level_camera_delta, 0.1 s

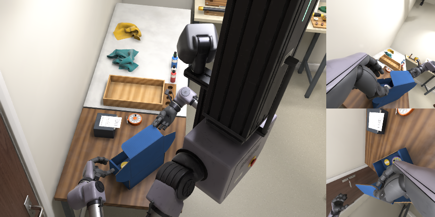R 36 1304 1083, -45 -15 -88, -44 90 8, 6, tips 18 33 124, 21 57 125, 5 51 122, -12 42 56, -28 40 51. L -152 1226 799, 68 50 54, 62 0 -78, 35, tips 15 -21 125, 23 -71 126, 5 -72 126, -11 -40 66, -27 -37 60. Base. Camera 1562, 4 73 68, 100 -6 0

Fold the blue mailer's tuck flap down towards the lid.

R513492513509502506520t497491500i501511501m500516503r500498507l501498505 L501538505500500500494t500498500i500501500m500501500r500500501l500499500 B500500500
